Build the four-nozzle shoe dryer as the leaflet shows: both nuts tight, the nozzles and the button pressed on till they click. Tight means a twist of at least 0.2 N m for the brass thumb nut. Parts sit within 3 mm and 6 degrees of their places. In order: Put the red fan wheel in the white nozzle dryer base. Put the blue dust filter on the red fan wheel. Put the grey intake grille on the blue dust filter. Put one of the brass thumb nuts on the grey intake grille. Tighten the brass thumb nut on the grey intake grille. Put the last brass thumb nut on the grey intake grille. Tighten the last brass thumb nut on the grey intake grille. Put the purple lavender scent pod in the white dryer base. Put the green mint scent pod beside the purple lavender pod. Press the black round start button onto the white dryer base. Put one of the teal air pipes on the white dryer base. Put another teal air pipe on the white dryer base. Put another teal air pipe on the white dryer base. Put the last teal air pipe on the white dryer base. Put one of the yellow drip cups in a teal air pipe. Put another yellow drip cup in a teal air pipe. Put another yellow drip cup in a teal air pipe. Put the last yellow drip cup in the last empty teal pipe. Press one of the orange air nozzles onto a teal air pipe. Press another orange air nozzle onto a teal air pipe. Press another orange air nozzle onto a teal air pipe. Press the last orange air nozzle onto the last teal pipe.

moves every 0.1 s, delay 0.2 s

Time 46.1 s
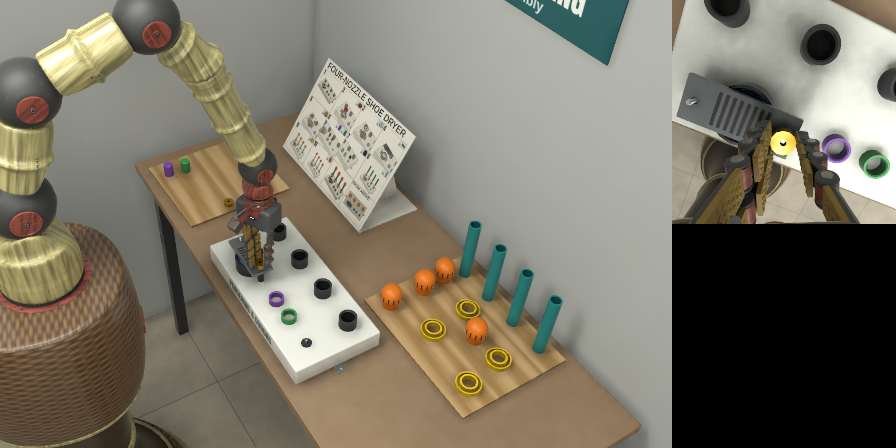C543 R471818556500600500572500431025e428655533

R499498499500554500500
R499498499500554500500
R499498499500555500500
R499498499500555500500
R499498499500554500500
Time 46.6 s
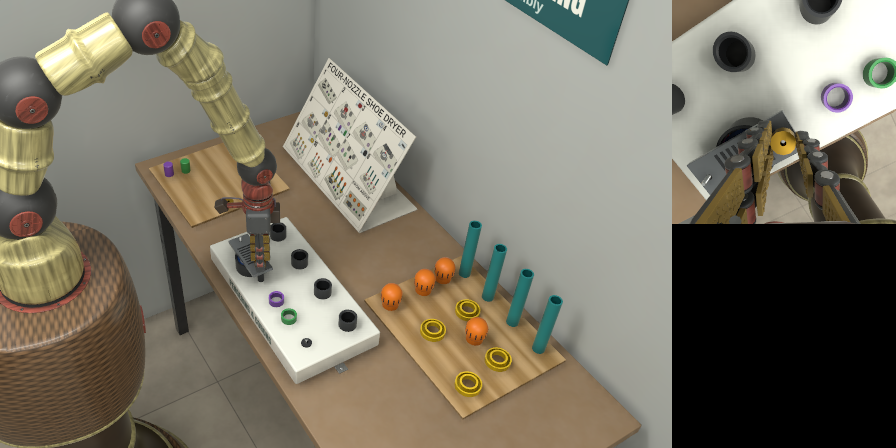C543 R471818556500600500497500400025e428655533

R499498499500554500500
R499498499499554500500
R499498499499554500500
R499498499499554500500
R499498499500554500500
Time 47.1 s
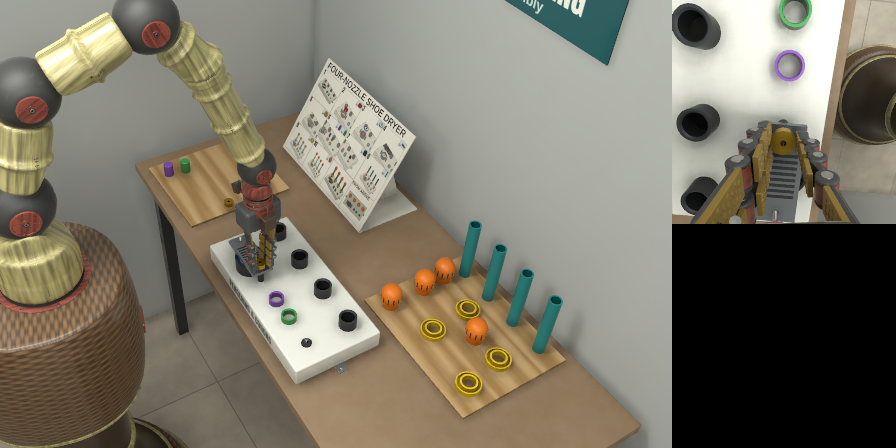C543 R471818556500600500417500444025e428655533

R499498499500554500500
R499498499500554499500
R499498499499554499500
R499498499499551500500
R500498499500533500500
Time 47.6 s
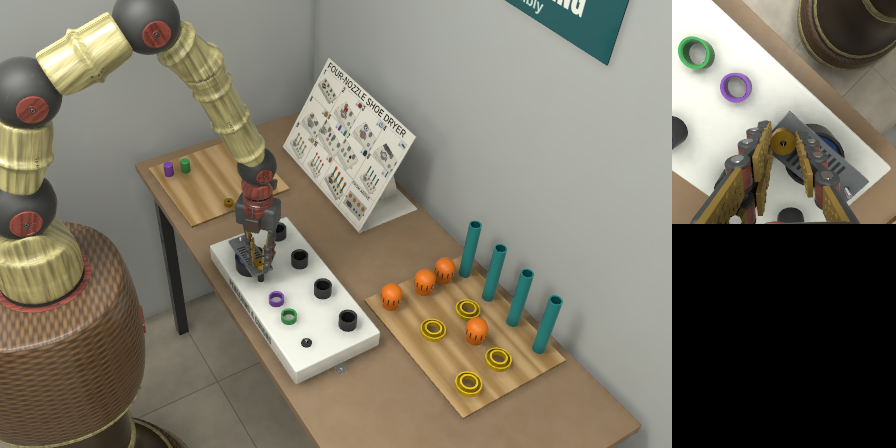C543 R471818556500600500410500543025e428655533

R499498499500514500500
hold
hold
R499498499500500500508
hold
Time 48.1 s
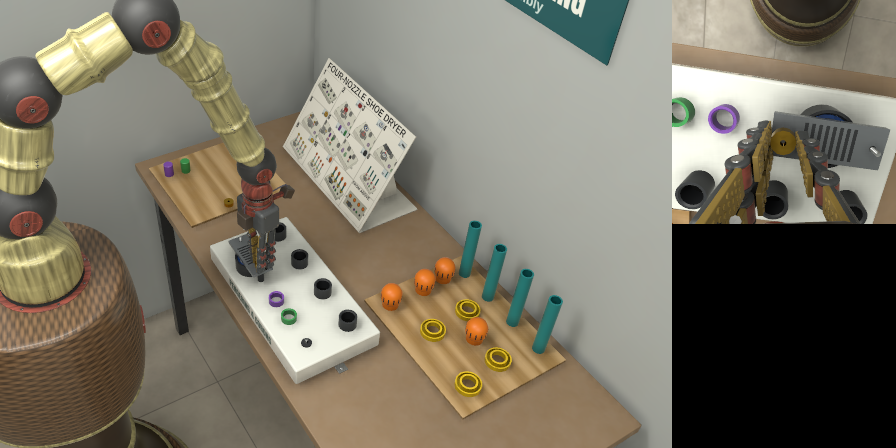C543 R471818556500600500433500574025e428655533

hold
hold
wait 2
R500499499500496500500
R500499499501477500500
R500499498501456500500
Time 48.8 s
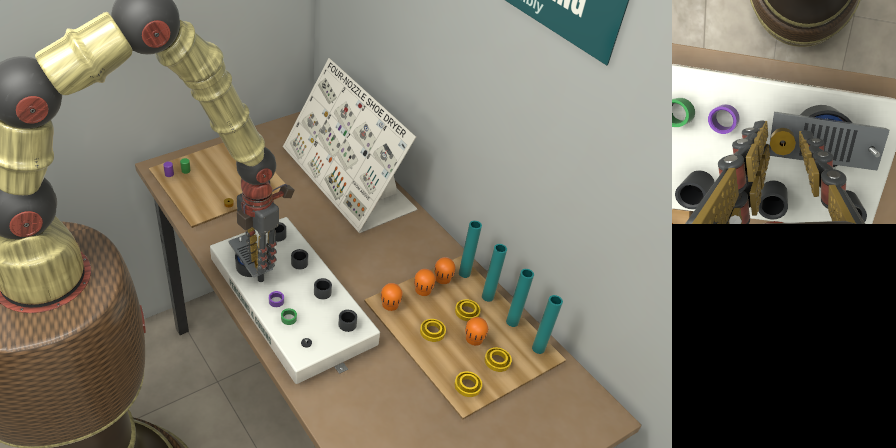C543 R471818556500600500433500574033e428655533

R499498498501443500500
R499498498500440500500
R499498499500440500500
R500499499500441500500
R500499499501441500500
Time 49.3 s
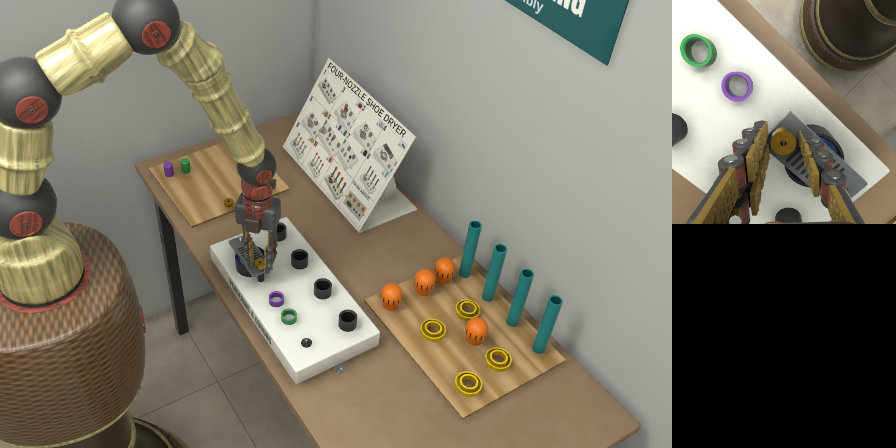C543 R471818556500600500401500512033e428655533

R500498498501440500500
R499498498501440500500
R499498499500440500500
R499499499500441500500
R500499499500441500500
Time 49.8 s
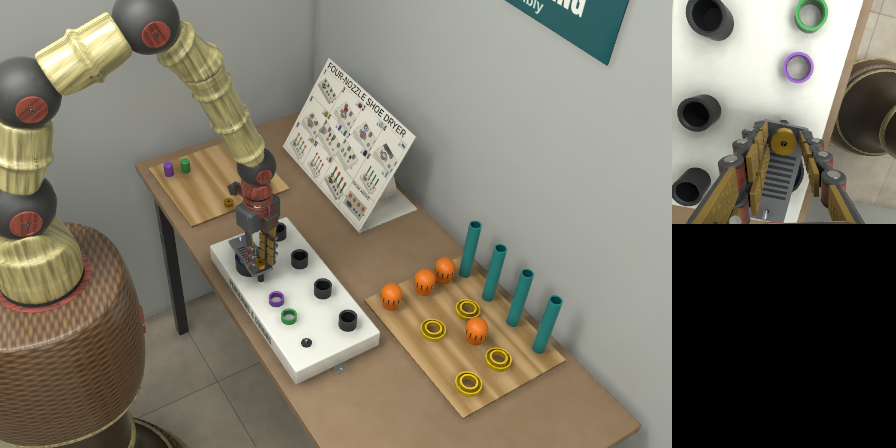C543 R471818556500600500447501415033e428655533

R500499499500441501500
R500498499500440501500
R500498499501440500500
R500498499501440500500
R499498499501441500500
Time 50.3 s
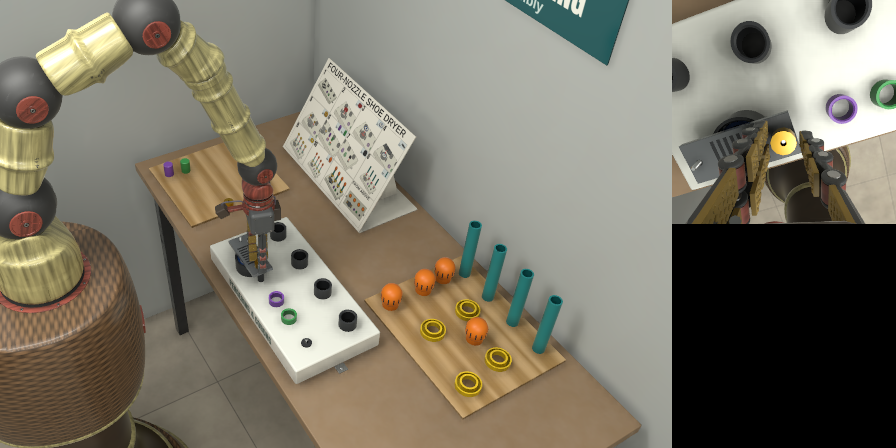C543 R471818556500600500546500411033e429656533

R499498499500441500500
R499499499500440500500
R499499499500440500500
R499499500501440500500
R500498499501441500500
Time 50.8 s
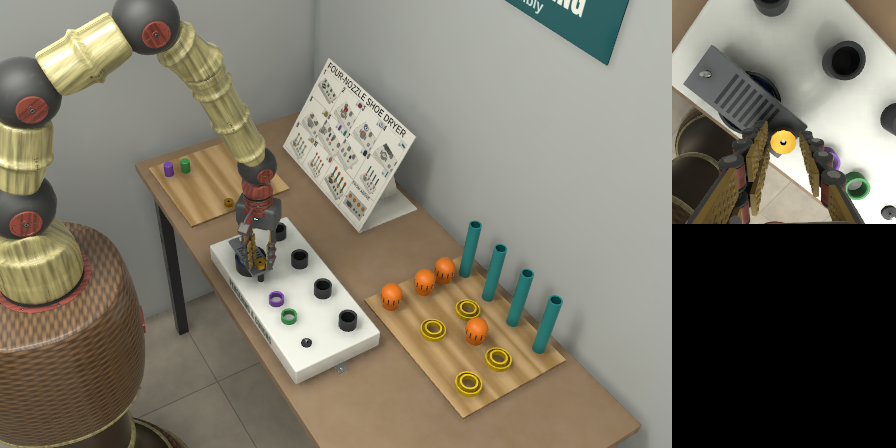C543 R471818556500600500600500495033e428656533

R500498499501441500500
R499498499500441500500
R499498499500440500500
R499498499501440500489
R499499499501440500500
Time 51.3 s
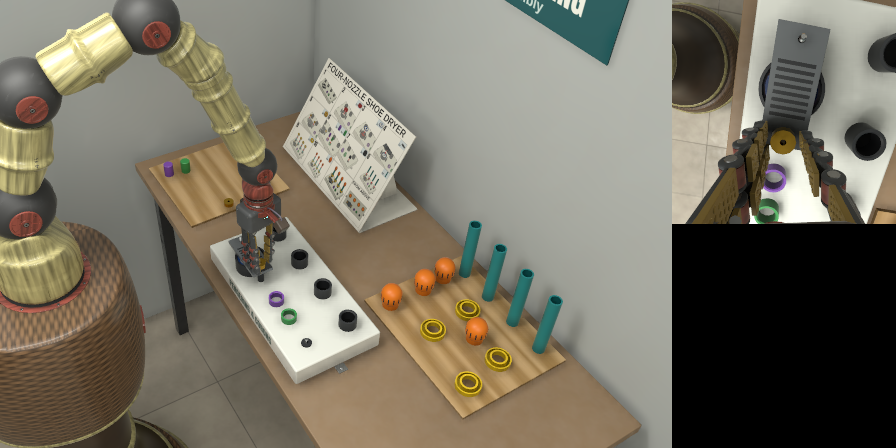C543 R471818556500600500556500583033e428656533

R499499499501444500500
R499499499500463500500
hold
R499498499
hold
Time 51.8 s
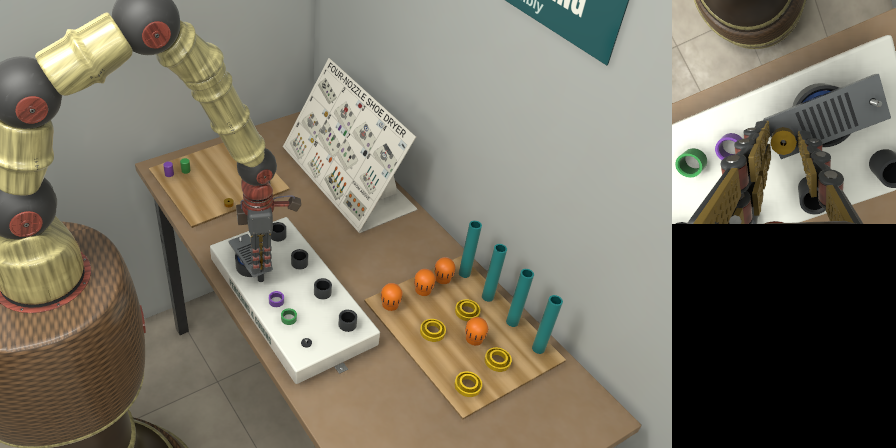C543 R471818556500600500475500597026e428656533

hold
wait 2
R499498499500523500500
R499498499500546500500
R499498499500559500500
R500498499500559500500
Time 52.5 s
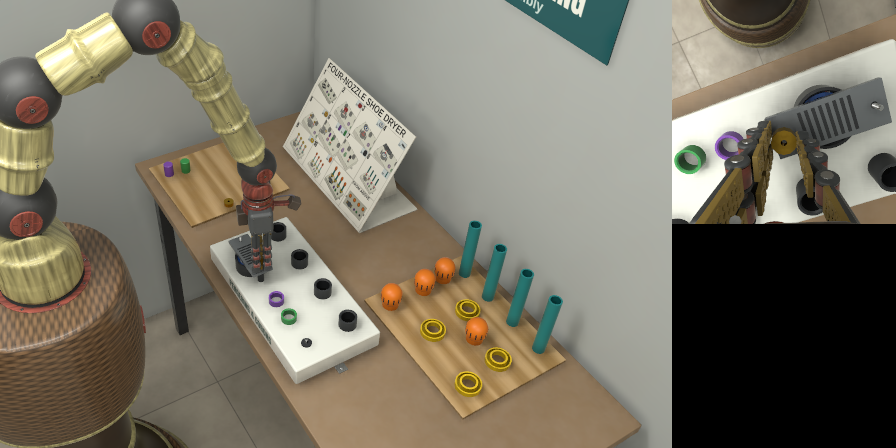C543 R471818556500600500484500599025e428656533

R500498499500559500500
R500498499500560500500
R500498499499560500500
R500498499499560500500
R500498499500559500500
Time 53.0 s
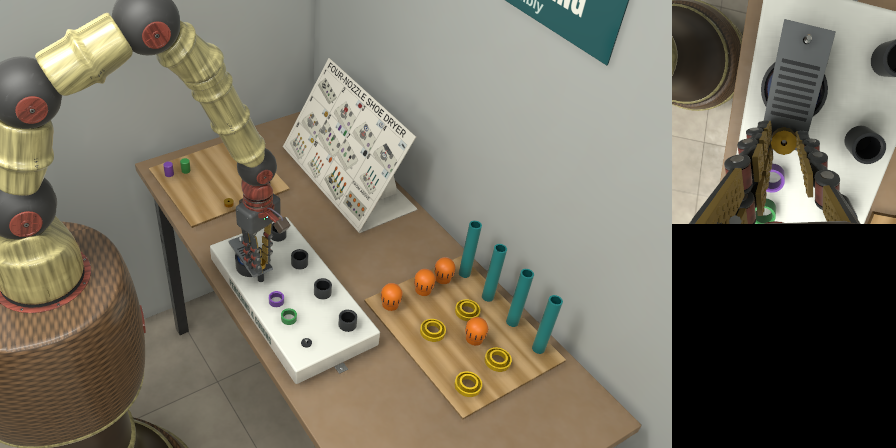C543 R471818556500600500583500556025e428656533

R500498499500560499500
R500498499500560499500
R500498499500560500500
R500498499500560500500
R500498498500560500500
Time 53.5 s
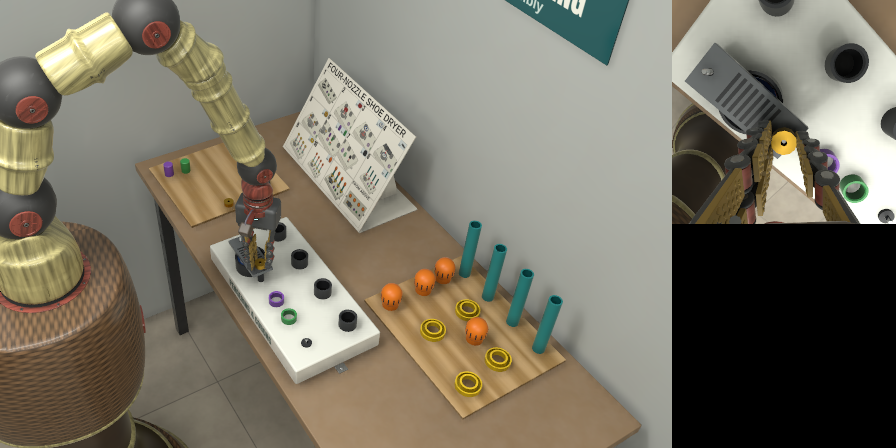C543 R471818556500600500591500457025e429656533

R499498498500559499500
R499498498500559499500
R499498498499559500500
R499498499499560500500
R499498499499560500500
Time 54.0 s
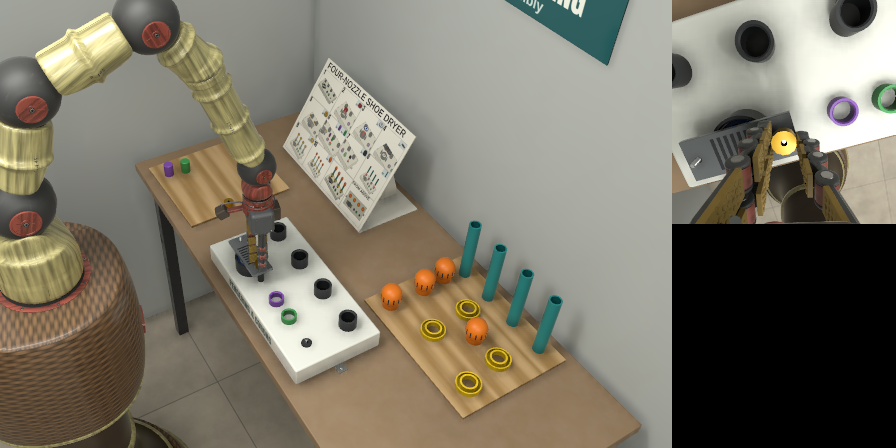C543 R471818556500600500510500400025e428656533

R499498499500560499500
R499498499500560500500
R499498499500560500500
R499498499499560500500
R499498499499559500500
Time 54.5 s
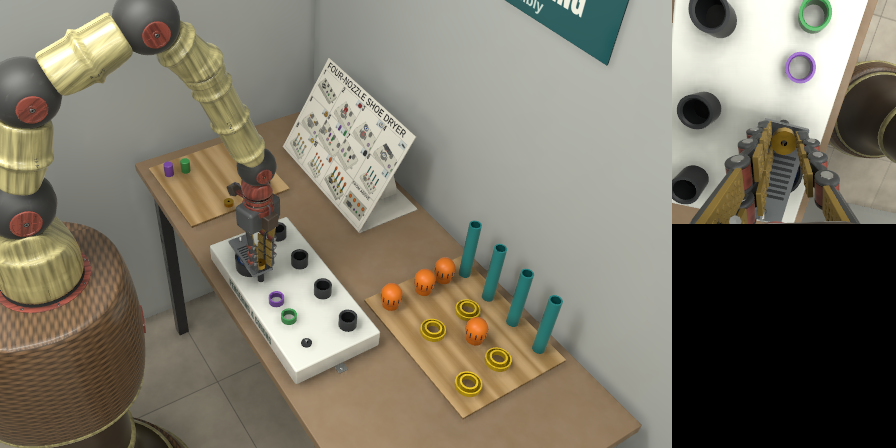C543 R471818556500600500419500441025e429656533

R499498499500559500500
R499498499500560499500
R499498499499560499500
R499498499499556500500
R499498499500537500500
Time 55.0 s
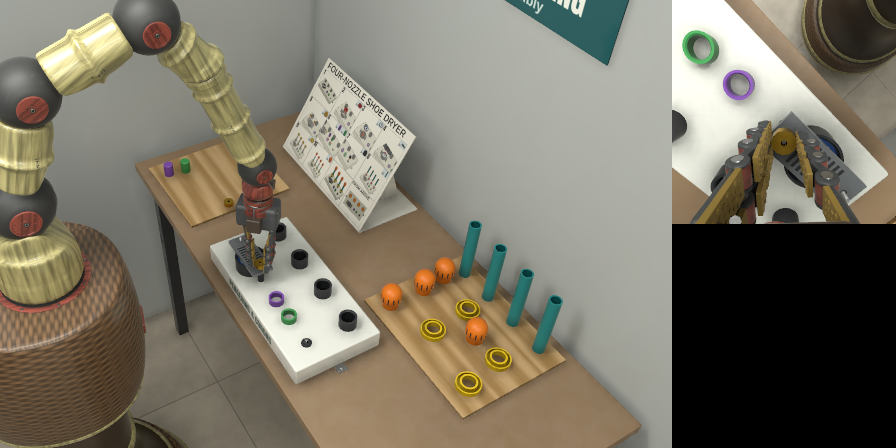C543 R471818556500600500404500530025e428656533

hold
hold
R499498499500500500500
hold
hold
R499498499500500500508
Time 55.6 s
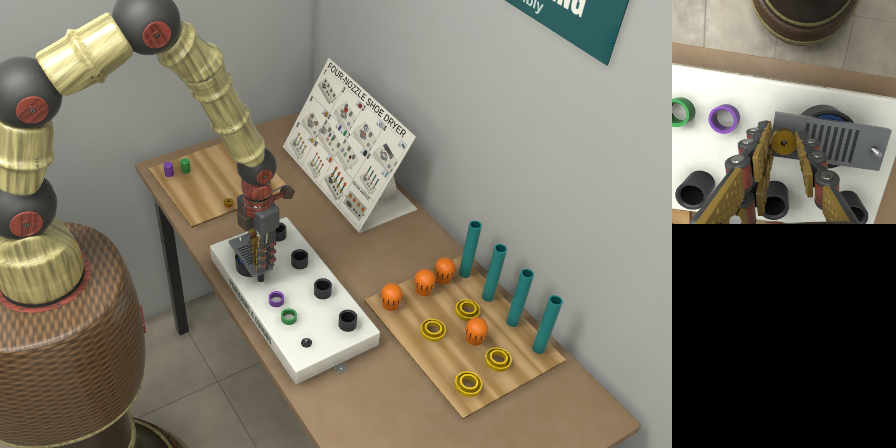C543 R471818556500600500433500574025e428656533

hold
hold
hold
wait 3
R500499499
R500499499501487500500
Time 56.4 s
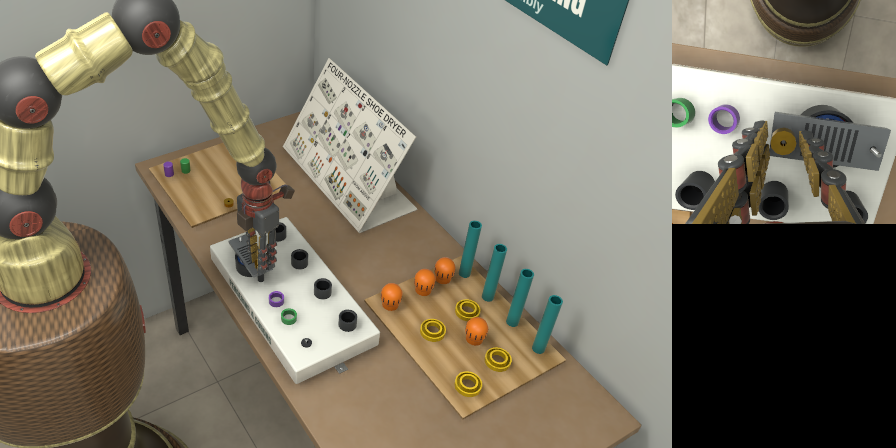C543 R471818556500600500433500574033e428656533

R499499499501466500500
R499498499500448500500
R499498499500441500500
R499498499501440500500
R499499498501441500500
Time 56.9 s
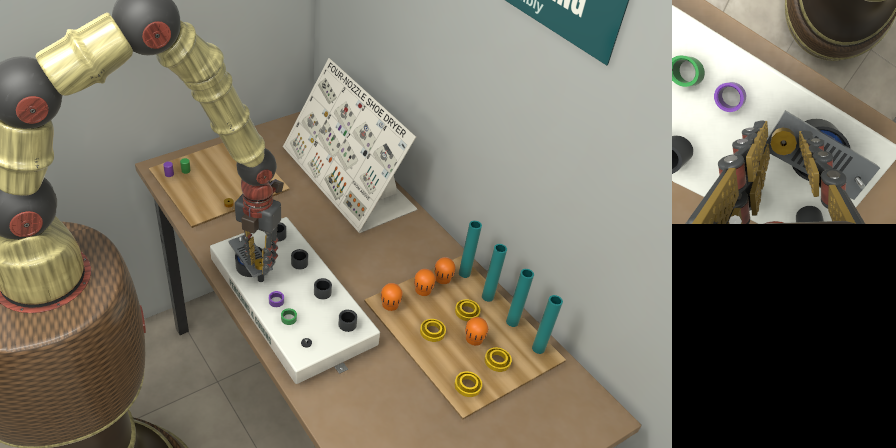C543 R471818556500600500403500523033e428656533

R500498498500441500500
R500498498500440500500
R500498499500440501500
R499499499501441501500
R499499499501441500500
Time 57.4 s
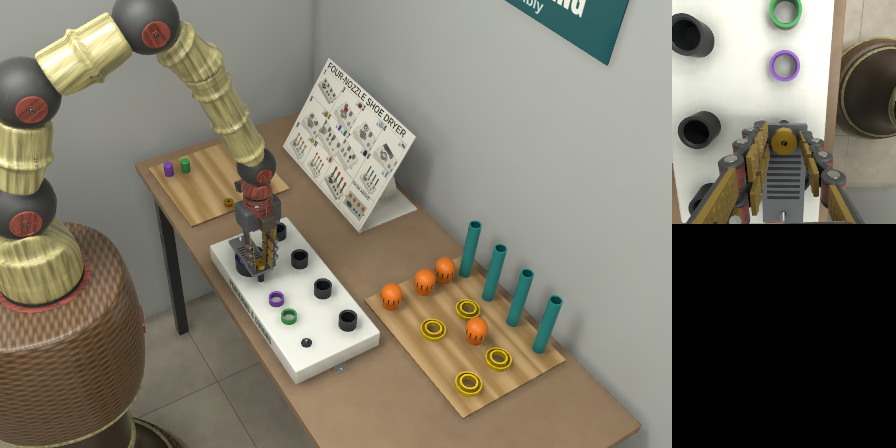C543 R471818556500600500424500435033e428656533

R499499498501440500500
R500498499500440500500
R500498499500440500500
R500498499500441500500
R499499499501441500500
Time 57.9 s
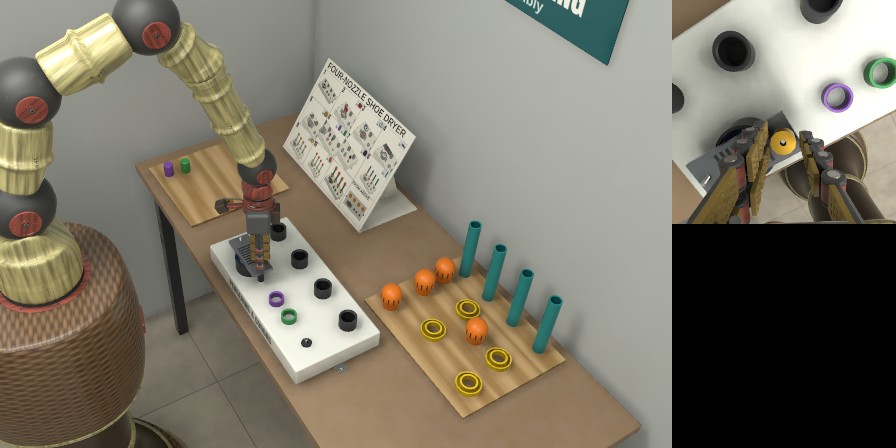C543 R471818556500600500517500401033e429656533

R499498499501441500500
R499498499500440500500
R500498499500440500500
R500499499500440500500
R500499499501441500500
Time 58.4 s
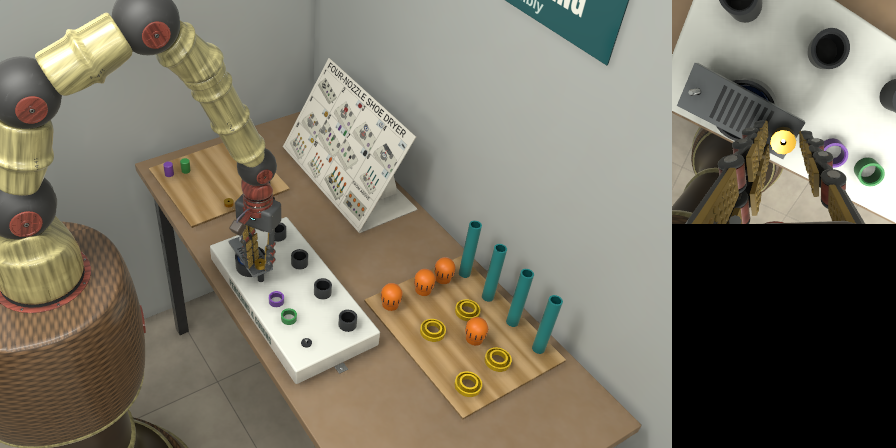C543 R471818556500600500596500474033e428656533

R499498499501441500500
R499498499500440500500
R499498499500440500500
R499499500500440500500
R499499499501441500500
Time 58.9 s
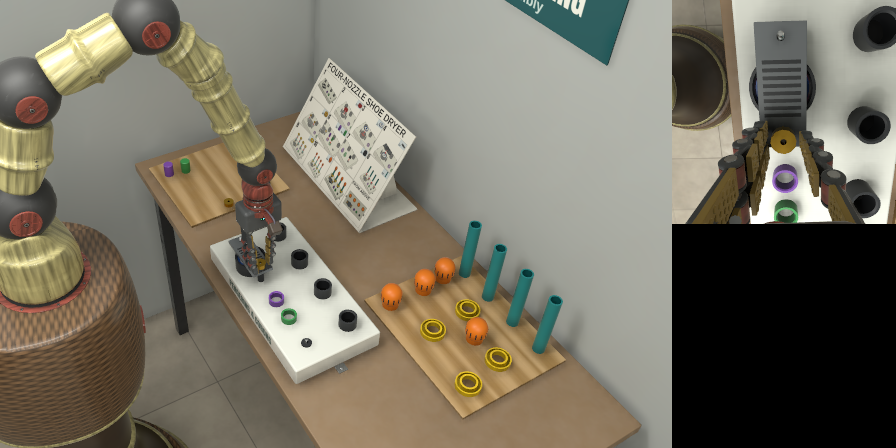C543 R471818556500600500579500562033e428656533

R499499499501441500489
R499498499500441500500
R499498499500453500500
R499498499500474500500
hold
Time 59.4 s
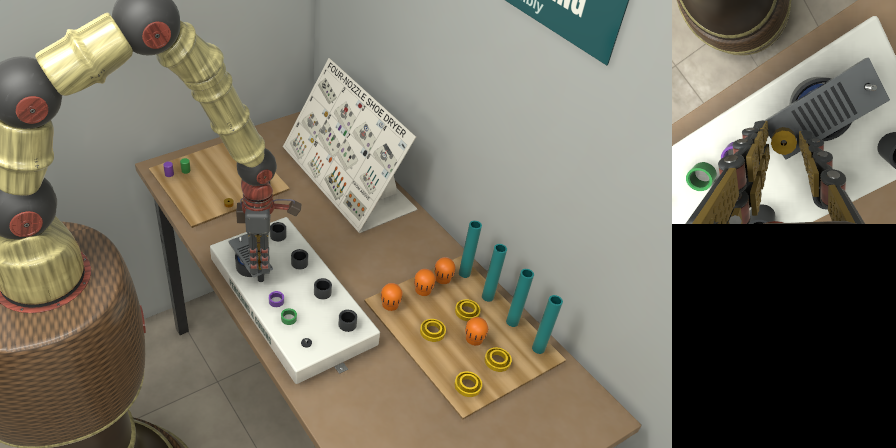C543 R471818556500600500482500598028e428656533

hold
hold
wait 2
R500498499500523500500
R500499499500546500500
R500498499500559500500
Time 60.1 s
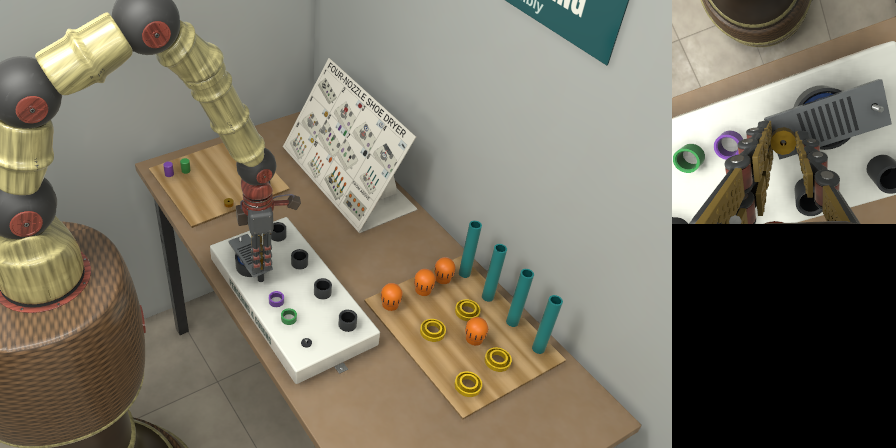C543 R471818556500600500475500597025e428656533

R500498499500560500500
R500498499500560500500
R499498499500560500500
R499499499499559500500
R499499499499559500500
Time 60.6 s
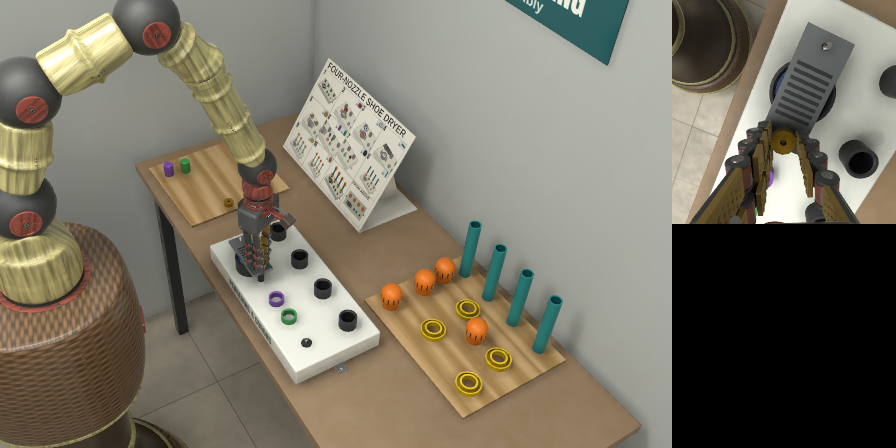C543 R471818556500600500562500578025e429656533

R499498499499560500500
R499498499500560500500
R499498499500560500500
R499498499500560499500
R499498499500560499500
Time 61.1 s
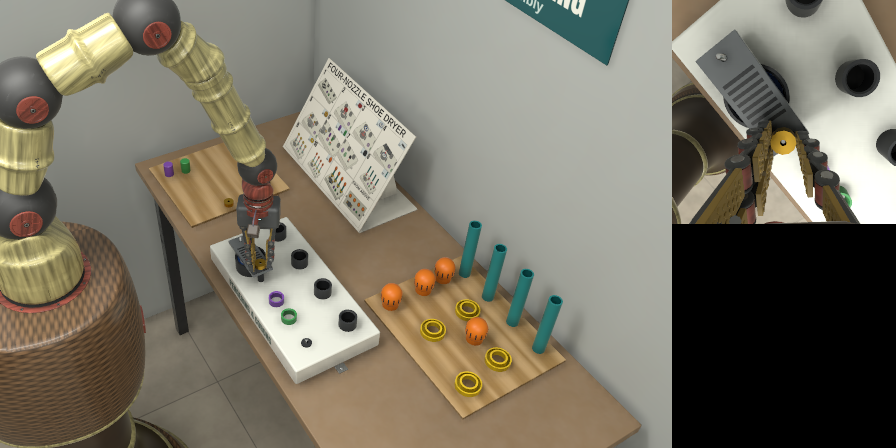C543 R471818556500600500599500487025e429656533

R499499499500559500500
R499499499500559500500
R499499499500560500500
R499499499500560500500
R499499499500560500500
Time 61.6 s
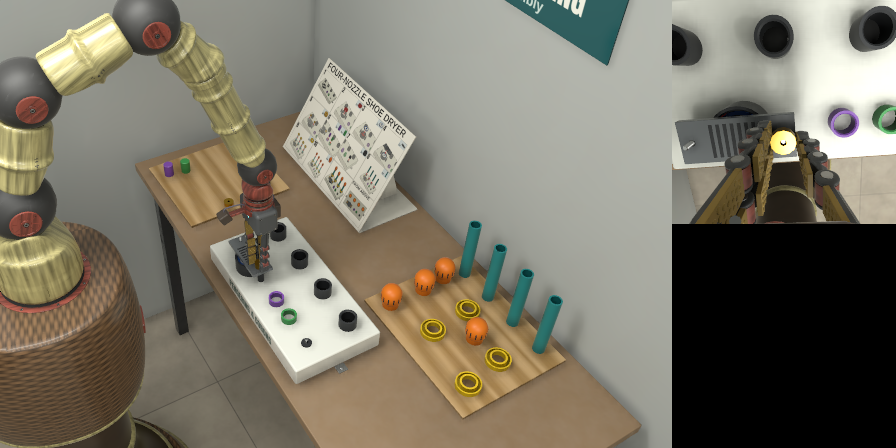C543 R471818556500600500540500408025e429656533

R499499499499560499500
R499499499499560499500
R499499499500559500500
R500499499500559500500
R500499499500560500500
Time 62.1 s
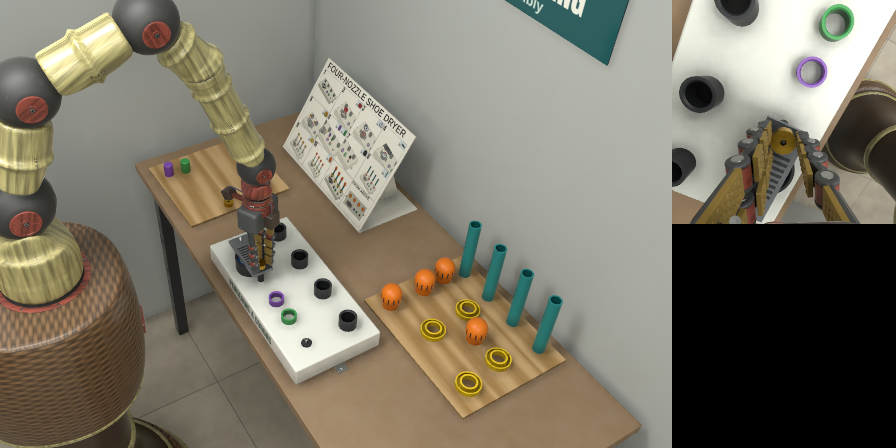C543 R471818556500600500433500426025e428656533

R500499499499560499500
R500499499500560499500
R500499499500559499500
R500499499500559500500
R500498499499556500500
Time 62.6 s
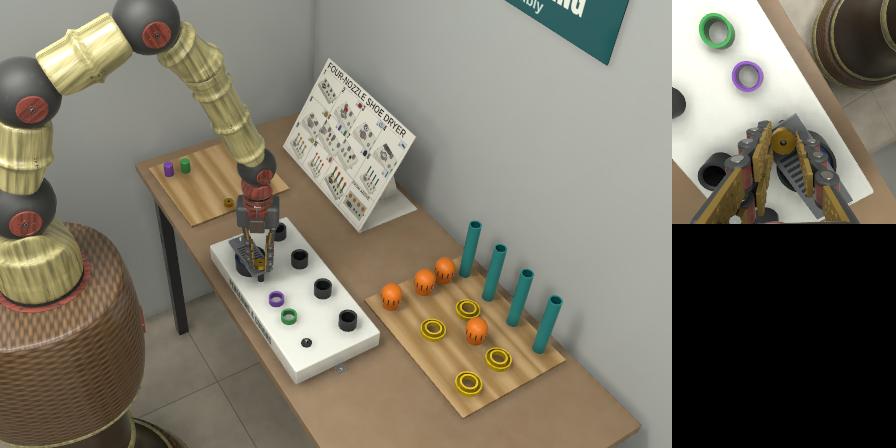C543 R471818556500600500400500510025e429656533

R500498499499537500500
hold
R499498498500503499500
hold
hold
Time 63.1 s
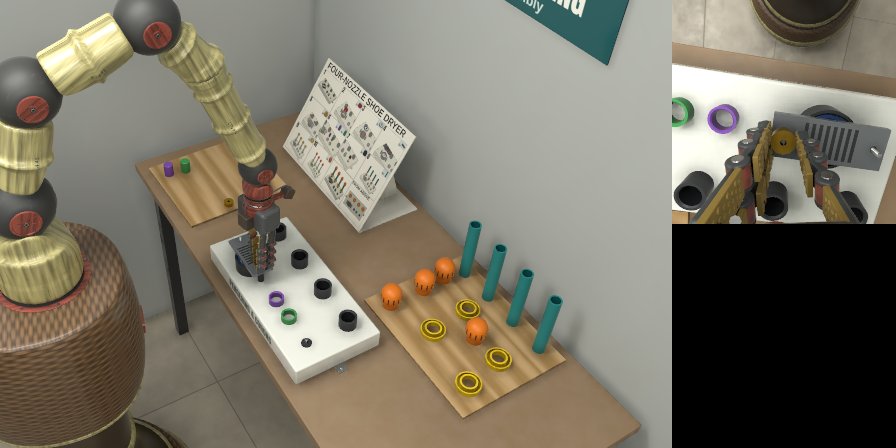C543 R471818556500600500433500574025e429656533

hold
R499498498500499500510
R499498498500499500508
hold
hold
hold
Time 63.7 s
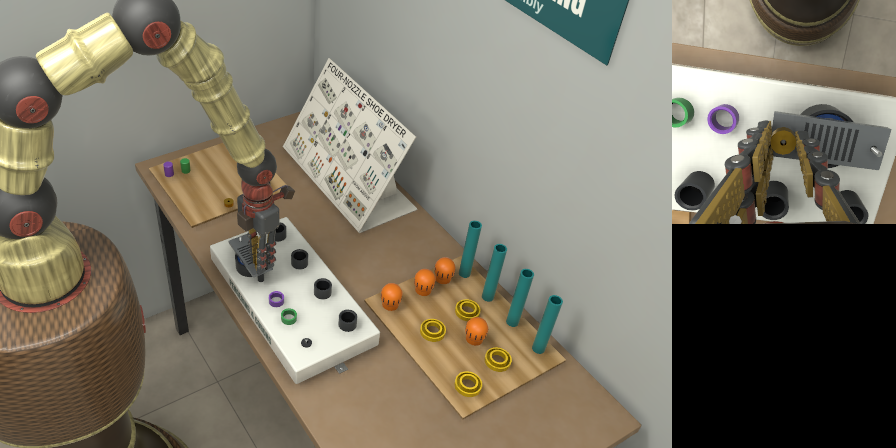C543 R471818556500600500433500574027e428656533

hold
R500499500500488500500
R499499499500466500500
R499499499500448500500
R499498498501441500500
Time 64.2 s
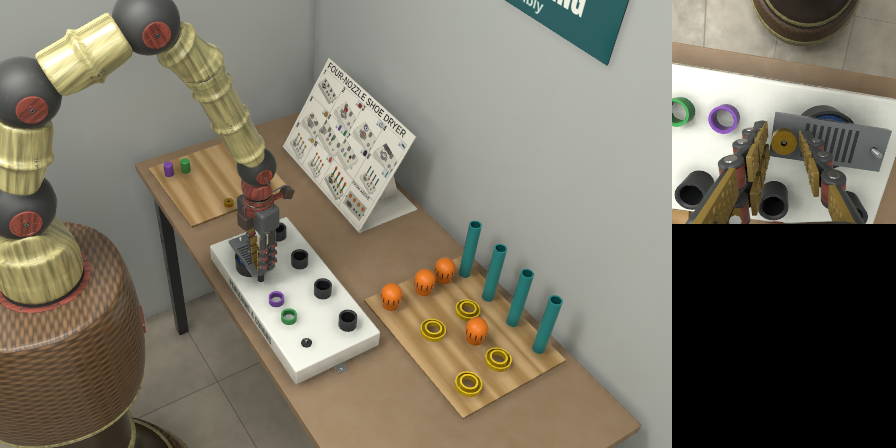C543 R471818556500600500425500567033e429656533

R500498499501440500500
R499498498501440500500
R499499499500441500500
R499499499500441500500
R500499499500440501500
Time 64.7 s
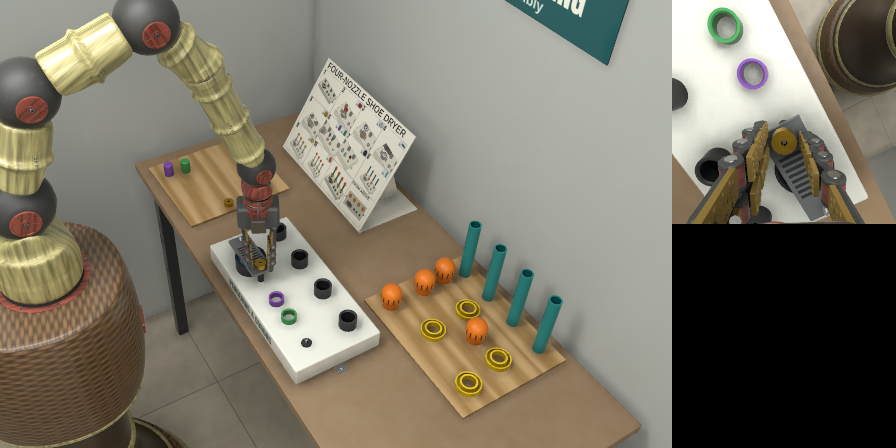C543 R471818556500600500402500481033e428656533

R500498498500440501500
R500498498501440500500
R499498499501441500500
R499498499501441500500
R500498499500440500500
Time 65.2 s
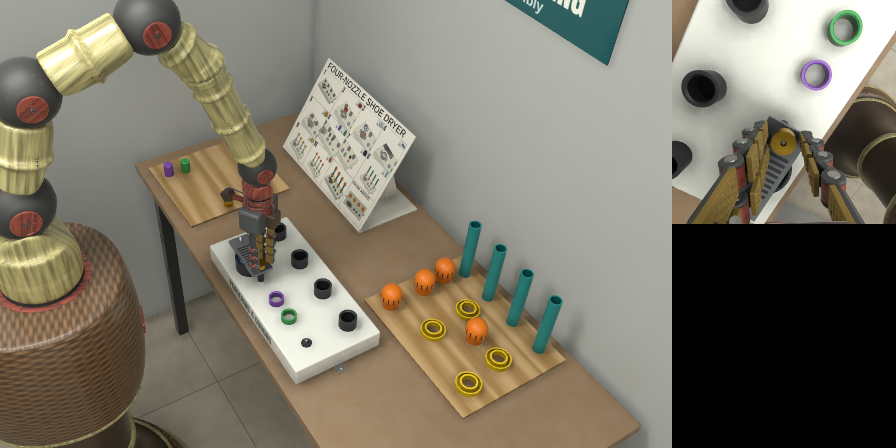C543 R471818556500600500476500403033e428656533

R500499499500440500500
R500499499500440500500
R499499499501440500500
R499498499501440500500
R499498499500441500500
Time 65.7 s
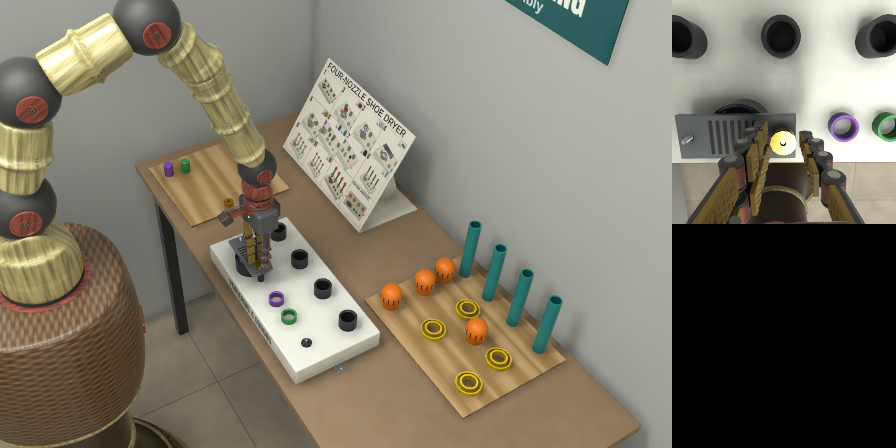C543 R471818556500600500563500423033e429656533

R500498499500441500500
R500499499500440500500
R499499499501440500500
R499498499501440500500
R499498499500441500500
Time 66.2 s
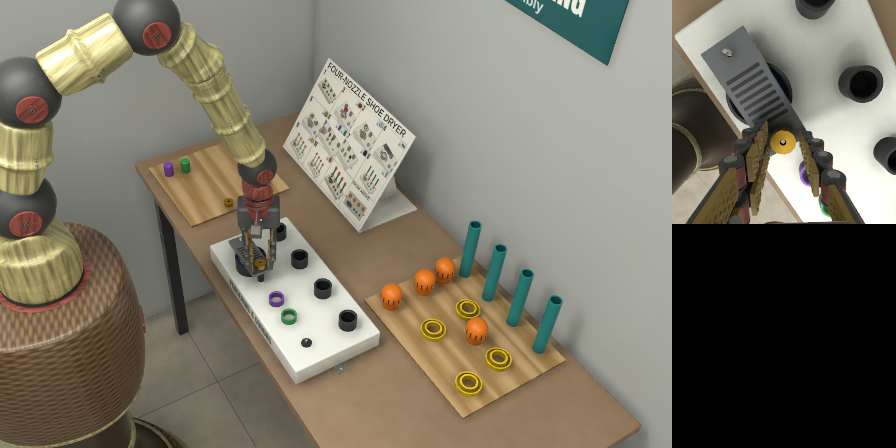C543 R471818556500600500599500515033e429656533

R499498499500441500500
R499499500500440500500
R499498499501440500489
R499498499501440500500
R499498498500453500500
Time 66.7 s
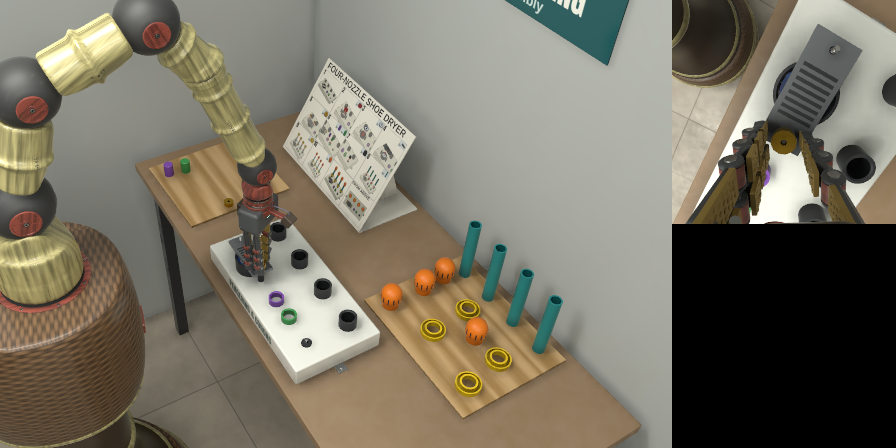C543 R471818556500600500527500596033e428656533

R499499499500475500500
hold
hold
hold
hold
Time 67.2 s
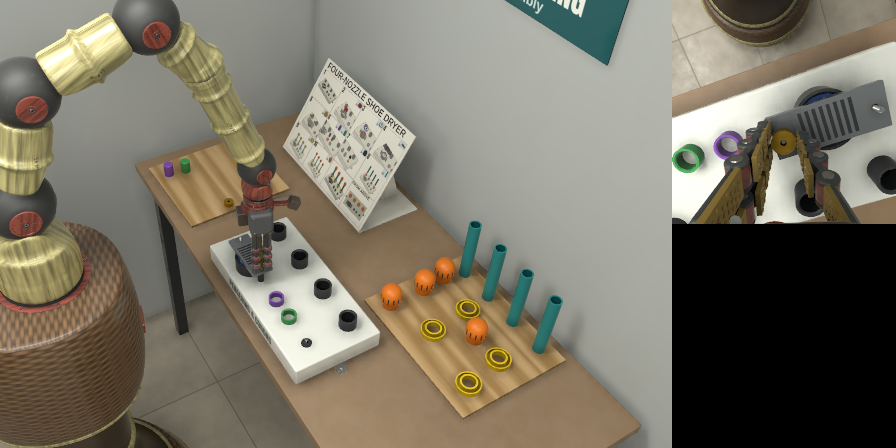C543 R471818556500600500475500597025e428656533

hold
R500498499500523500500
R500498499500546500500
R500498499500559500500
R500498498500559500500
R500498498499559500500
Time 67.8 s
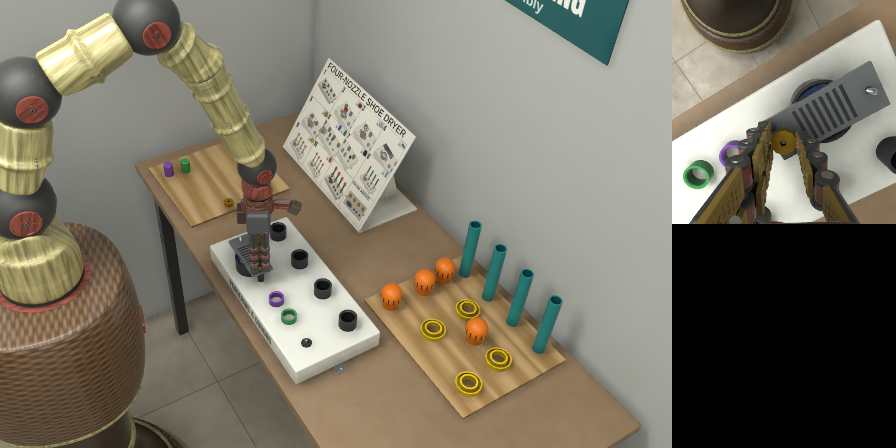C543 R471818556500600500504500600025e429656533

R500498499499559500500
R499498499499560500500
R499498499500560500500
R499498498500560500500
R499498498500560500500
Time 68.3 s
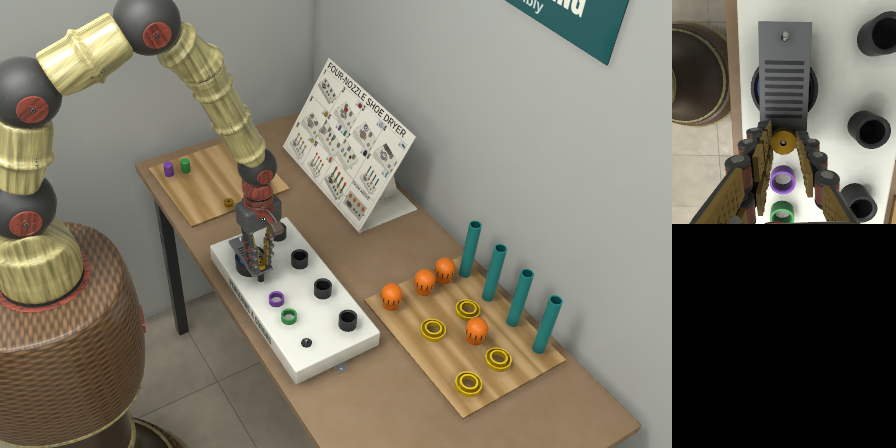C543 R471818556500600500588500548025e429656533

R499498498499560500500
R499498499499560500500
R499498499499559500500
R499498499500559499500
R499498499500560499500
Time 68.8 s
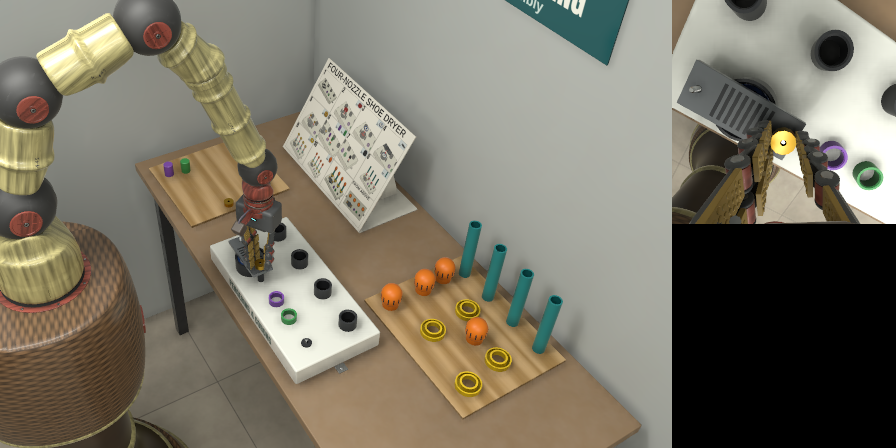C543 R471818556500600500580500440025e429656533

R499498499500560500500
R499498499500560500500
R499498499500560500500
R499498499499560500500
R499499499499560500500
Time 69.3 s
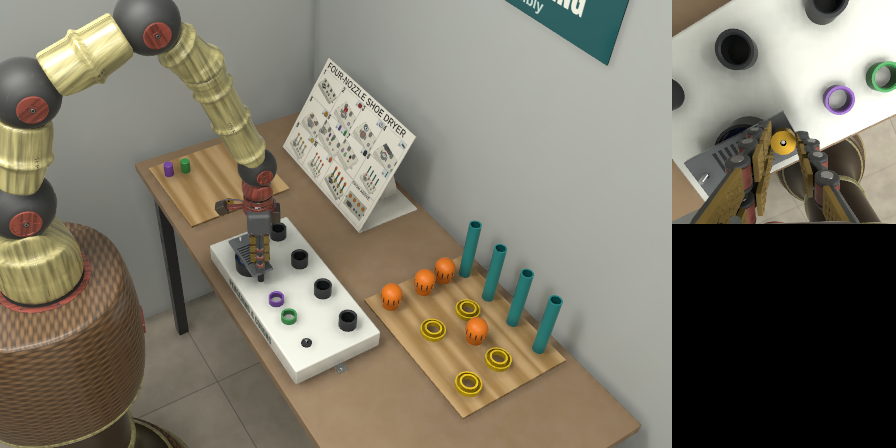C543 R471818556500600500499500400025e429656533

R499499499499559500500
R499499499500559499500
R499499499500560499500
R500499499500560500500
R500499499500560500500
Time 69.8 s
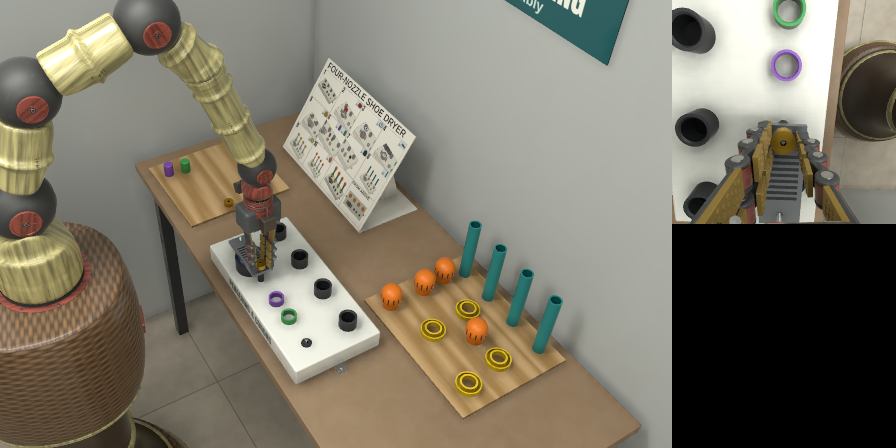C543 R471818556500600500409500458025e429656533

R500499499500560500500
R500498499499560499500
R500498499499556499500
R500498499499536500500
R500498499500515500500
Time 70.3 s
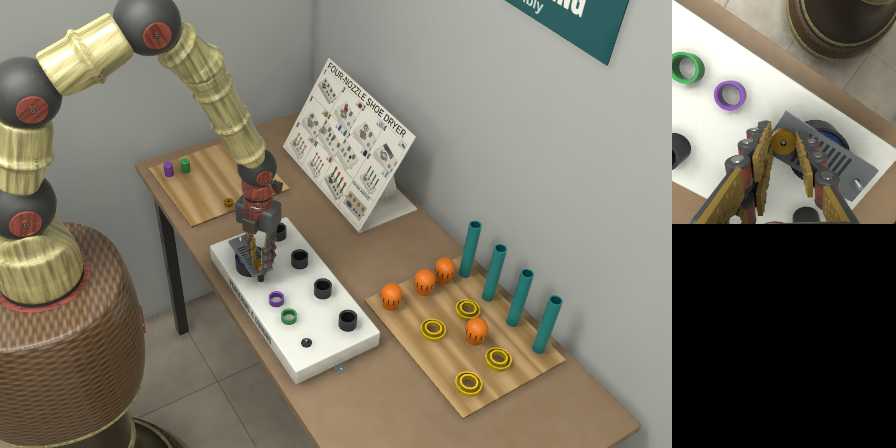C543 R471818556500600500418500557025e429656533

hold
hold
R500498499500500499510
R500498499500500499508
hold
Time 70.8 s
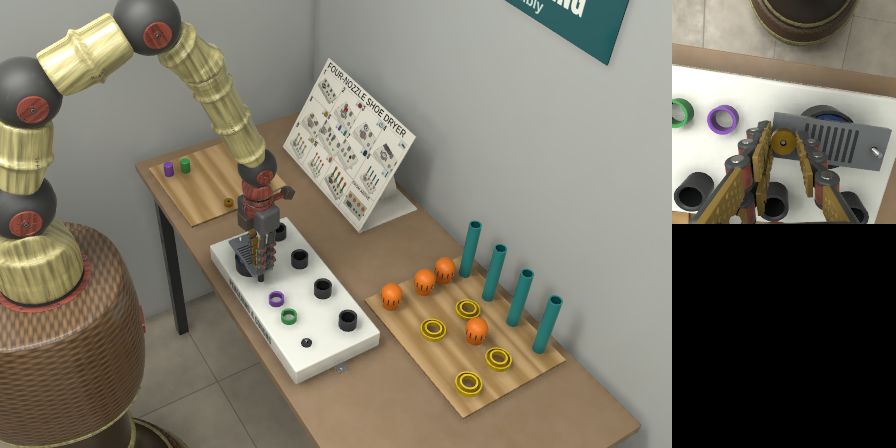C543 R471818556500600500433500574025e429656533

hold
hold
hold
R498499499500496500500
R498499498500477500500
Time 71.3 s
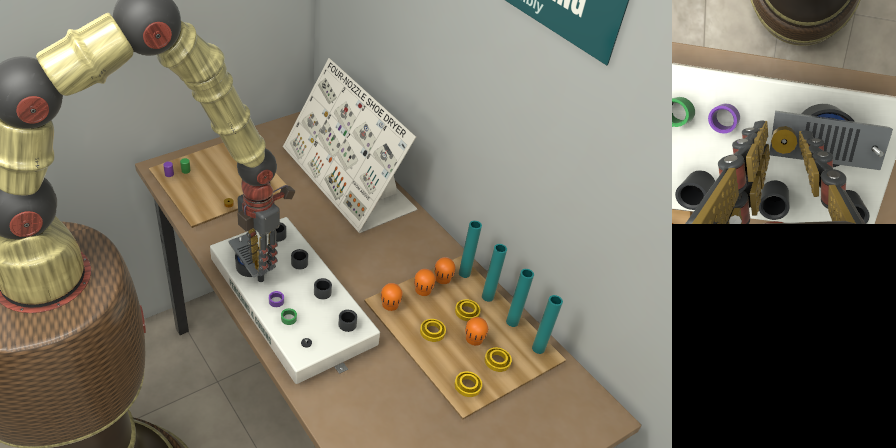C543 R471818556500600500433500574033e429656533

R499499498501455501500
R500498498501443501500
R500498499501441500500
R499498499500440500500
R498499499500440500500
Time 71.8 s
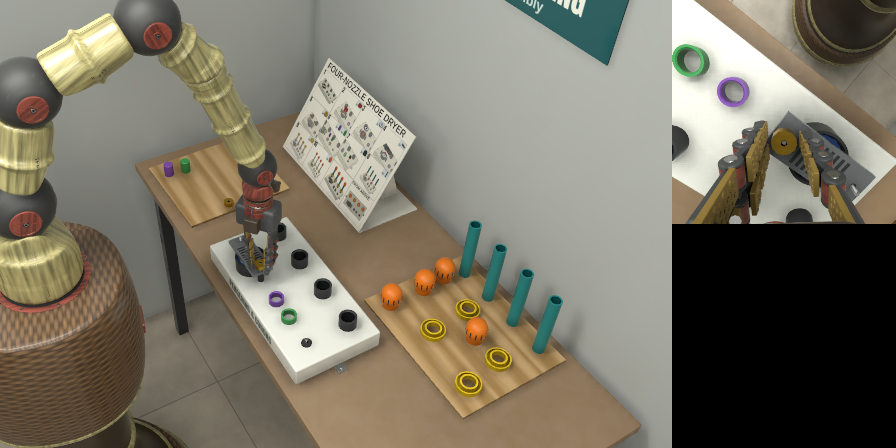C543 R471818556500600500401500513033e429656533

R499499499501440500500
R500499498501441500500
R500498498501441500500
R500498499500440500500
R499498499500440500500
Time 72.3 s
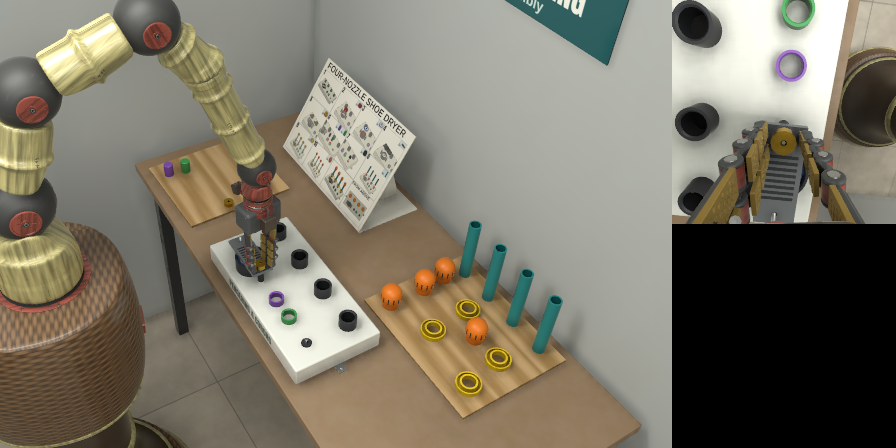C543 R471818556500600500431500428033e429656533

R499499499500440500500
R499499499500441500500
R500498499501441500500
R500498499501441501500
R500498499500440500500
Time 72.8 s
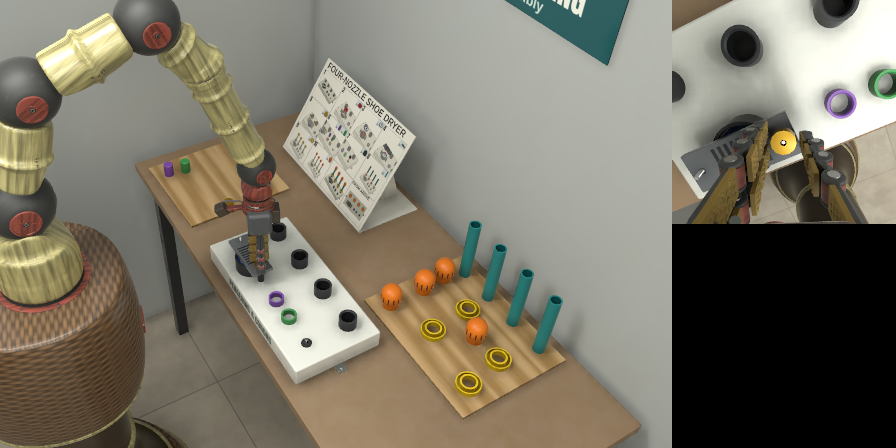C543 R471818556500600500536500407033e429656533

R500499499500440500500
R499498499500440500500
R499498499501441500500
R499498499501440500500
R499499499500440500500
